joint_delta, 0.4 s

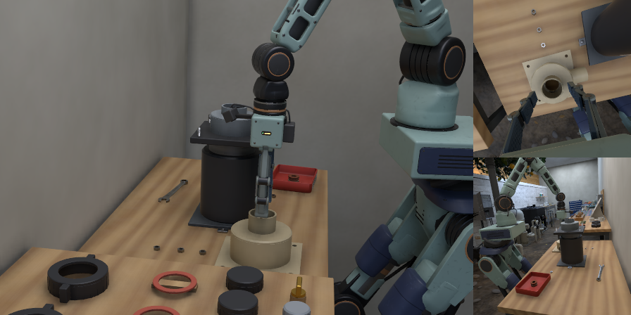R joints -38 31 -13 121 13 30 24, 399 182 133, 0 0 -100, -16 -99 0, 76. Torso joints 353. Camera 507 1360 571, -4 -96 -28, -100 3 4

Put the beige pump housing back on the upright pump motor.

R513533514499513467492500
